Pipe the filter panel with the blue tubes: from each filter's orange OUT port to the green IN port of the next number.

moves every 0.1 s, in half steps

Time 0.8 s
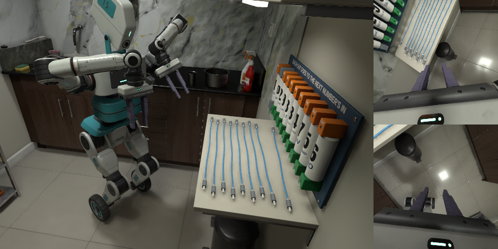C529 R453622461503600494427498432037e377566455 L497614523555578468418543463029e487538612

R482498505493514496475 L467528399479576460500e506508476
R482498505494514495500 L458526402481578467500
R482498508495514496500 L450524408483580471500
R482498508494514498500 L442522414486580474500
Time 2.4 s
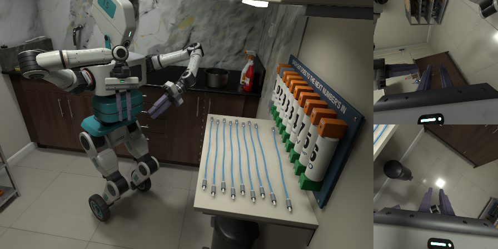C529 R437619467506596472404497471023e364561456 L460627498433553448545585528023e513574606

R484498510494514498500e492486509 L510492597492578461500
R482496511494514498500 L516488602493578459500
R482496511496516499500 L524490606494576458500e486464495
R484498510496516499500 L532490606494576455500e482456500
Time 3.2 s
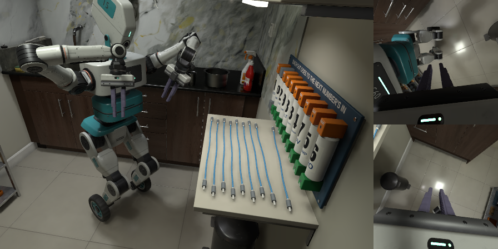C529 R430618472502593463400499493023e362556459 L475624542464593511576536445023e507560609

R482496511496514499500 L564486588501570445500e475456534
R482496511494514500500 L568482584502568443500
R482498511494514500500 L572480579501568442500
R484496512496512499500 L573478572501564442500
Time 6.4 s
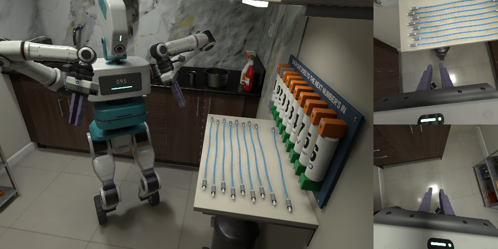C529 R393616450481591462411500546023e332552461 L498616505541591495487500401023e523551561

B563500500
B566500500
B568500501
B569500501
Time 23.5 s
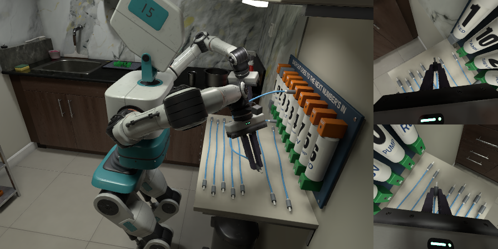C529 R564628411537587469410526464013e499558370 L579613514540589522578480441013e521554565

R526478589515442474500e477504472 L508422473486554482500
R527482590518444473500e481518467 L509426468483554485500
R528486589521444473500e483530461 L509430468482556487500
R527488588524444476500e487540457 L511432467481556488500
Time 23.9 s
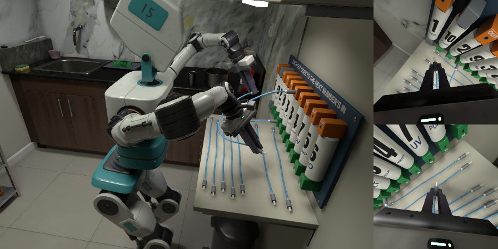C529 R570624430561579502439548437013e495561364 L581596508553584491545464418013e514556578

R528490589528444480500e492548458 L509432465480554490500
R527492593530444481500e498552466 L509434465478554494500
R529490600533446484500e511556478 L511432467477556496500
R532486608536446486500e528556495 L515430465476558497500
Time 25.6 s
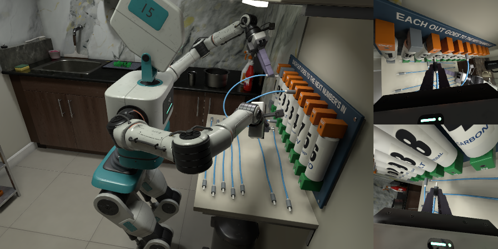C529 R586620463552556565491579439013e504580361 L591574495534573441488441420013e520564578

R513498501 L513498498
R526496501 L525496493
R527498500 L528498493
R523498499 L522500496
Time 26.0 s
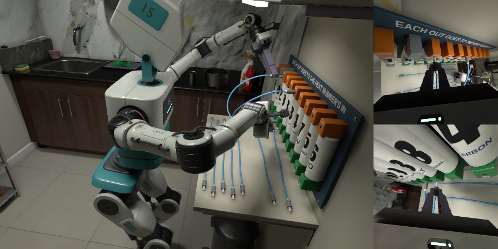C529 R591619463552556565491579439013e506581362 L595573494534573441488441420013e522563574

R520498496501500498500 L518498497
R518500497 L518498497
R515500498
L511500499
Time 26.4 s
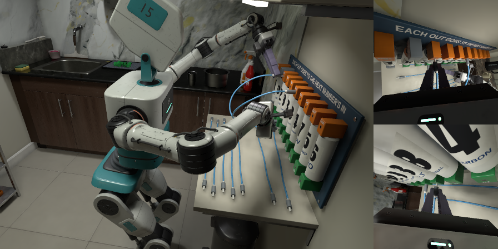C529 R593619463552556565491579439013e508583363 L597573494533574441488441420013e524563572

hold
hold
R525500496500504497500 L527500497497496495500
R541500493501506496500 L541498496498494493500
R549498490501506496500 L552498495497494492500
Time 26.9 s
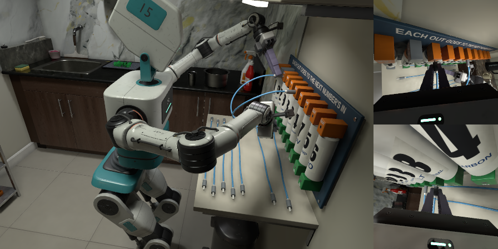C529 R594619462552556564491579439013e508583364 L598573493533574442489442419013e525563570

R557498486501508493500 L561496495
R557498486 L559496496495492488500
R546498490 L555498495495490488500
R532498494502506494500 L537498498494492489500
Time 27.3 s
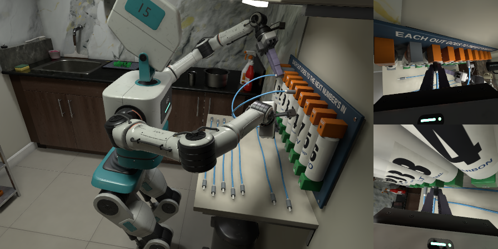C529 R595619462552557564491578438013e509584365 L600573493533575442489442419013e526563567

R517500496501504496500 L518500500494496492500
R504500498503502497500 L506500500494498495500
R496500502501500498500 L497500500497498497500e488498516
R494500500 L497500500e489494509
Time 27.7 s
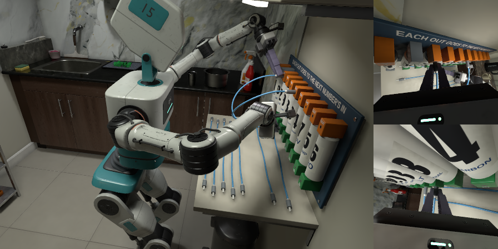C529 R595619462552556564491579439013e509583364 L600573493534573441488440420013e525563571

L497500500
hold
hold
R494500500502500501510 L496500502502500501510
hold
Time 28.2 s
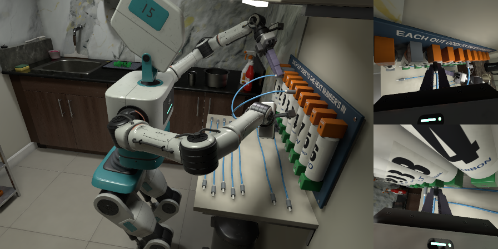C529 R595619462552555565491579439013e508584364 L600573493534573440488440421013e524563571

hold
L496500502500500500500
hold
L500500500
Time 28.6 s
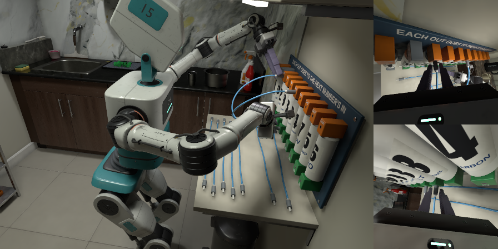C529 R594619462552555565491579440023e508584364 L599573494534573440488440421023e524563571

R486494488497502500500e487484491 L489496512500496500500
R462482467494508500500e463466473 L470486537501492498500
R441480448490518502500 L453496563500480497500
R427494438482532505500 L445528574501466496500
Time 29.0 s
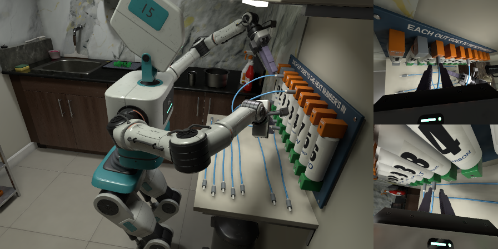C529 R587616456556558559486577437023e501577359 L593572501540572444494441420023e518563580

R425508434476544509500 L444560576505456497500
R426516430474552512500 L442576566511448499500
R426520427473556516500 L438582549516446503500
R423522424473556519500e488438532 L434580533519446509500
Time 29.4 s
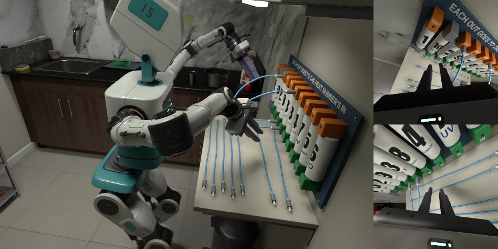C529 R571619441566571524457563435023e492565358 L581587515558575467523446419023e505569594

R420520424475556523500e493438539 L432576523521446516500
R420520424476558524500e499446544 L430574516521446518500
R420522424479558527500e503456542 L433576516520444520500
R420524427482558529500e505466537 L435578520517444523500
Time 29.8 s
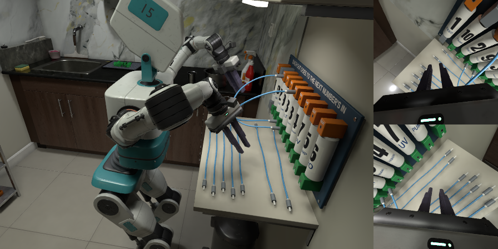C529 R554623425555582485424543452023e490554365 L566603519555583503561463430023e507561587

R422524429485556532500e507478528 L435578520514444523500
R420524430488556535500e507490517 L434578517511444523500
R420522430492558536500e505498504 L435576510512444526500e537474437
R422522431495556536500e499508492 L439574502512444529500e544482432
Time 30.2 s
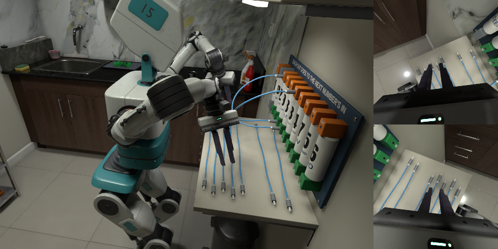C529 R537628409523589461403519487023e491551368 L552620523532590531589482459023e514554575

R434526436499550531500 L451572495509450526500e547498437
R459534450500538524500 L471568491506462521500
R480532469500524516500 L488552492502476515500
R493518486499512507500 L498526496
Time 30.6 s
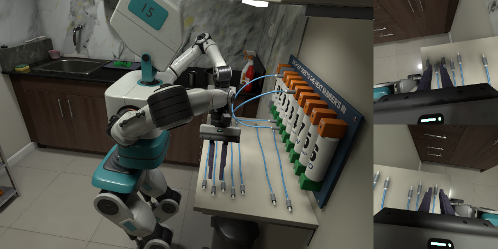C529 R527635398494591459401501516023e492555364 L545634521506590542599499487023e523555564

L500506497499498502500
L500500500
hold
L500500500500500500500
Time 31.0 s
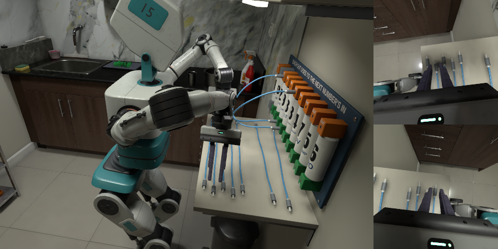C529 R527635398493591459402500517023e492556364 L545635521505591542599500488023e524556564

hold
R502498501
hold
hold
hold
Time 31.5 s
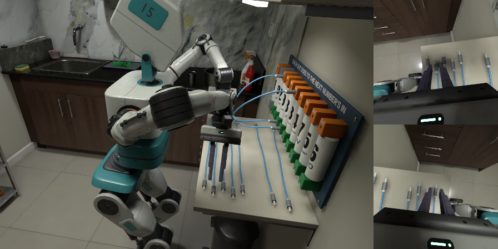C529 R527635398493591459402500517023e492555365 L544635521505591542599500488023e524556564

R500518500 L500520500
R500538500500498500500 L500538500
R500542500 L500542500
R500536500 L501536498
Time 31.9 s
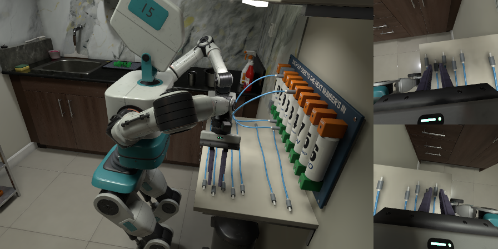C529 R527640398493591458401500517023e494558365 L544640521505591542599500488023e526558563

R498530499 L500532500
R500526500 L500526500
R500516500 L500514500
L500504500
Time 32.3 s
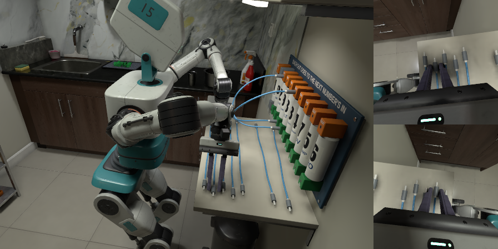C529 R527646398493591458401500516023e496560364 L544646521505591542599500488023e528560562

hold
hold
R500504500500500500477 L500504500500498500477
hold
hold
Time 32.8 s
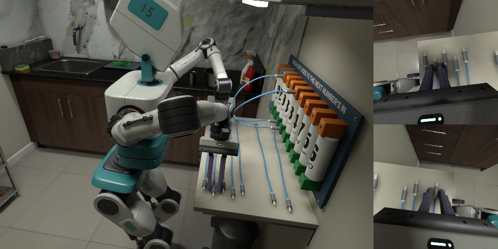C529 R526646398493591458401500516017e496560365 L544646521505590542599500489013e528560562

R500504500502500501500
hold
hold
R504486501500498497500 L500482500498504499500e488486505
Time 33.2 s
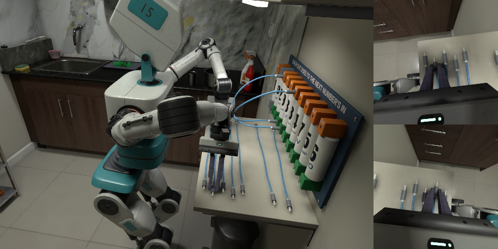C529 R527646398493591458401500516013e496560364 L544646521505591542599500488013e528560562

R505456507500494497500 L498444499498508493500e471468512
R508438515498488493500 L495404493496514486500e456456520
R519440524498480487500 L493382486496526478500e443452525
R529454534499470483500 L499374480493536472500e437456532
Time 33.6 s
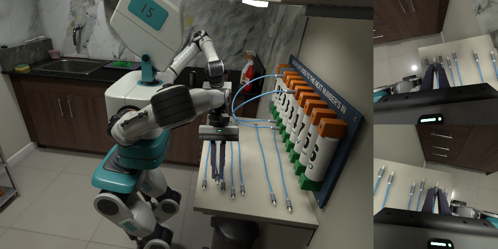C529 R530634402505590457400507504013e493555366 L544625519523590537595486473013e519552566

R539468540502464480500 L504374474490544469500e435468541
R545478542501460477500 L508376464487548470500e442480542
R548482545503456476500 L513378452487548472500e455490533
R550484546507456477500 L519382439487546478500e471492517
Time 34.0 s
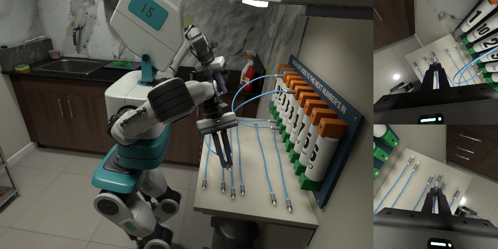C529 R539629412532588465407524474013e491552367 L546597510552584514575463445013e506547575

R548484545509458478500 L522388429489544485500e489490498
R548484545511458478500 L527398417491542492500e503486479
R548484545513458479500e481518470 L529410406492540493500e513482461
R547484544513458479500 L533424393492538493500e522482448
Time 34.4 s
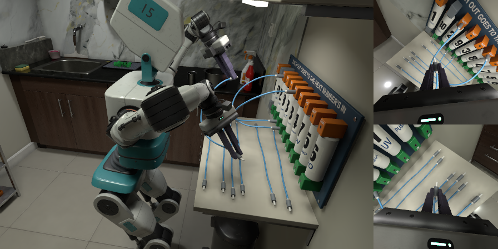C529 R550626422554583486424541449013e489555363 L551576491558581491552455427013e506544570

R545484542514458481500 L535440384494538495500e529484437
R545486542516458482500 L536456377493536496500e534490434
R547488541517460483500 L536470372490536496500e535496433
R545490542519460485500 L534482370488536495500
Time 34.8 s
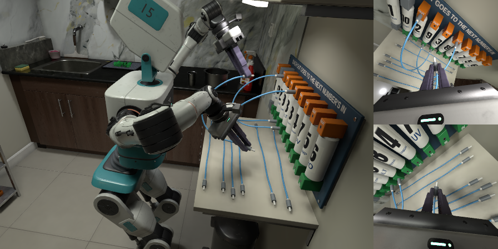C529 R560623431565575514449556435013e485563355 L559567465555579472530450419013e513541555

R544490544520458486500 L534494370487534494500
R543490545522458487500 L533506369487536497500
R541492547526460488500 L533516369487538497500
R544492547525462490500 L537526373486538498500
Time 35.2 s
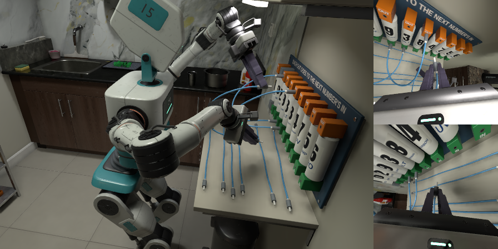C529 R569621441562564546475571434013e485574349 L566568436546574451506443418013e522545540

R551492545526462491500 L545530377487536499500
R560492537522468493500 L551528396489530501500
R566496518515480495500 L559522427492522501500
R550498510508488497500e532520515 L550512459496512499500
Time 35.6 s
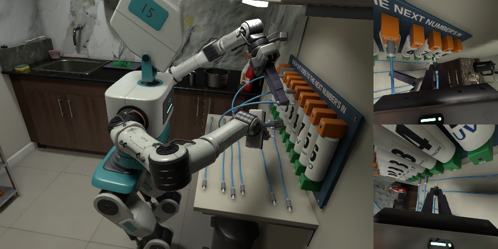C529 R582620447553554566490581442013e492583350 L578573417534571438490438423013e531556524

R523498504e515506508 L524506484
L504502495498500499500
hold
hold
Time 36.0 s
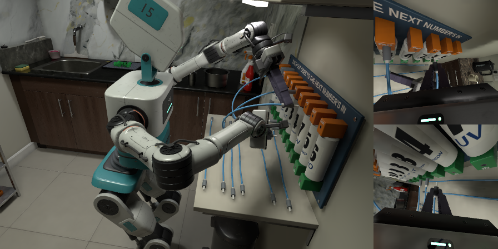C529 R584619448552553567492581442013e494584351 L579573416534570437489437423013e532557522

hold
L499500502
R498502499
R498502499
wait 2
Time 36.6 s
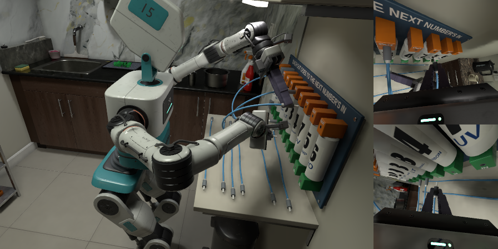C529 R584620447552553567492581442013e494584351 L579573416534570437489437423013e532557522

R516498500 L515498495
R531496498 L529498491
R532498497 L531500492
R525498496 L525500496
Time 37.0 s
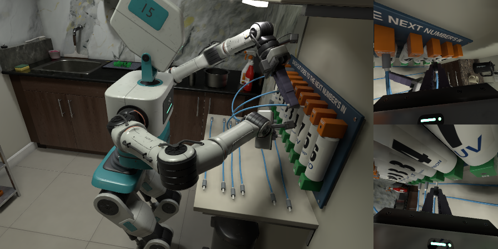C529 R588619447552554567492581442013e497585353 L584573415533571438489437423013e531558518

R522498496500502497500 L522498496498498499500
R524500494500504497500 L528500495500496497500
R531500492 L535498496500496494500
R540498490500506497500 L545498497498496493500
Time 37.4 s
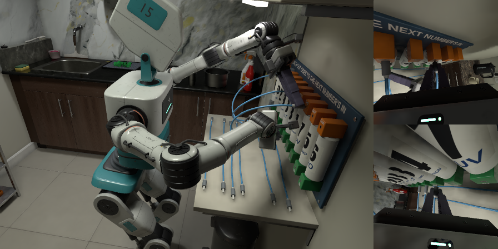C529 R592619447552554566492581441013e499586354 L587573414534571438489438423013e531559514

R545498489500508494500 L555496495497494492500
R554498487 L563496495495492490500
R549498487501508493500 L559496496
R545498489 L556496496
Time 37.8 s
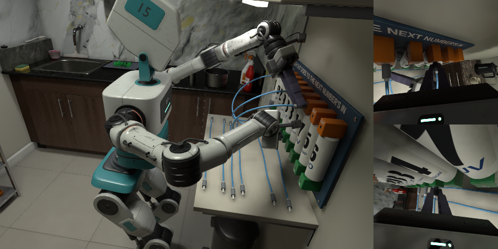C529 R593619446552555566491580440013e501586356 L588573414533572439489439422013e530560509

R532498491502506494500 L540496497492494493500
R515500495504504495500 L523498499494496495500
R504500498503504497500e490492494 L508500499494498498500
R494500500501502498500e491492495 L497500500
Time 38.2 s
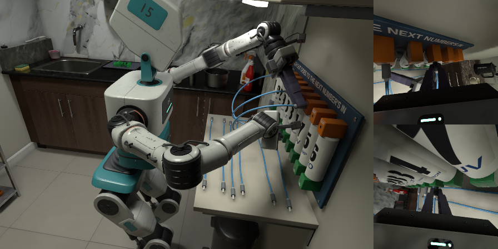C529 R593619446552553566492581442013e500586354 L588573414533571438489438423013e531559513

R494500500500500500500e493492496 L496500502
L497500500500500500500
hold
hold
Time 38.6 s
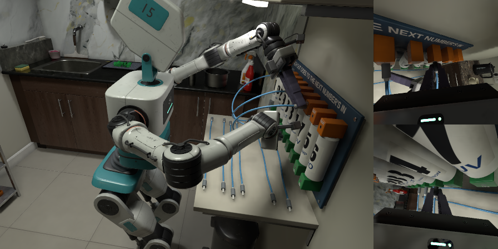C529 R593619446553553566492581442013e499585354 L588573414534570437489437423013e531559514

R494500500500500500510 L496500502500500500510
hold
hold
hold
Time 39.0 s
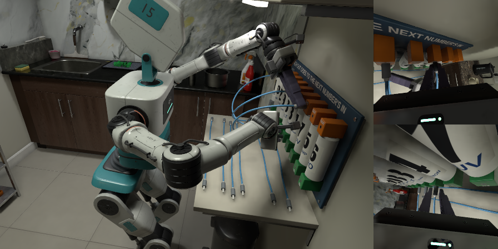C529 R592619447553553566492581442023e499585354 L588573414534570437489437423019e531559515

hold
hold
R497500495 L497498503
R474496472499502502500 L481486518500496500500
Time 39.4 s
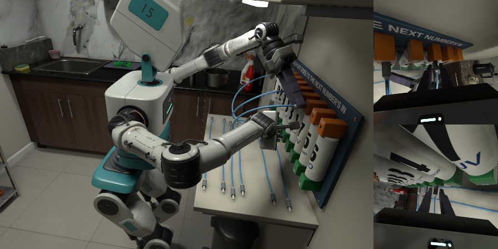C529 R592619446553553566492581442023e498585354 L587573414534570437489437423023e531559515

R448494447496506502500 L463472536497492500500e492470557
R429504424493510505500 L451470547496488499500e489466576
R421516412490514505500 L444480549496484499500
R419530407488518508500 L442490550497482500500
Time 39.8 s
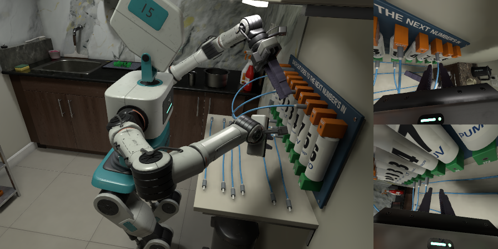C529 R578620431556557560485578439023e481585344 L577568424540568439495435424023e529553530

R419536407486520509500 L441496552497480500500
R419538407484522512500 L438502555502476501500
R418540409481524515500 L433506561505474504500
R419534423479530521500 L427510577512470508500
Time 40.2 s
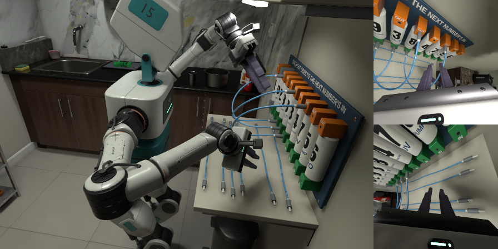C529 R560628411560568543469569434023e460591337 L564568436550568447509435425023e523546543

R425524442475534529500 L425516597521466516500
R442506475474536533500e535454509 L430528609529464525500e454466519
R457490507474538533500 L438540616532464533500e465474512
R466482526477540533500 L447552618531464535500e480488517
